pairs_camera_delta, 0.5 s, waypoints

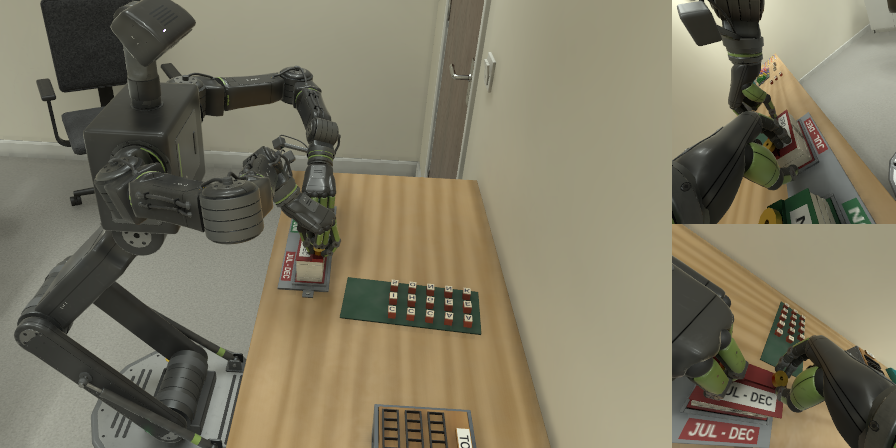R -36 53 1358, 3 84 54, 96 12 -24, 15, tips 9 31 123, 24 61 125, 6 60 124, -10 40 60, -21 40 54. L -59 0 1460, -4 95 30, 3 -30 95, 33, tips 15 -23 124, 24 -71 125, 6 -71 125, -10 -40 66, -21 -39 59. Base. Camera 880, 3 -83 -55

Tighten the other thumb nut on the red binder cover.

R: position x=+1 y=+1 z=-1 rotation rx=-1.2 ry=+18.5 rz=+12.2 grip=-15 thumb thumb_x=+13 thumb_y=+29 thumb_z=-12 index index_x=-3 index_y=-15 index_z=-5 middle middle_x=+0 middle_y=-11 middle_z=-6 ring ring_x=+0 ring_y=+1 ring_z=-3 little little_x=+0 little_y=+1 little_z=-2 | L: position x=+0 y=+6 z=+5 rotation rx=+1.2 ry=-0.3 rz=+0.4 grip=-1 thumb thumb_x=+0 thumb_y=+0 thumb_z=+0 index index_x=+0 index_y=+1 index_z=+0 middle middle_x=+1 middle_y=+2 middle_z=+1 little little_x=+0 little_y=+0 little_z=+0 | base forward=+0 left=+0 turn_left=+0.0
